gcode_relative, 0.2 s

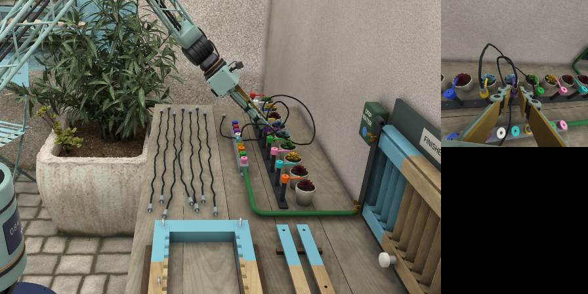R 942 302 120, 69 -18 -70, -20 -98 5, 23. Base. Camera 659 -1165 756, 9 89 -45, 100 -7 5

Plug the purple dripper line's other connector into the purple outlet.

G91 G1 X-11.0 Y2.7 Z7.6 A0.0 B0.0 C0.5 S23.2
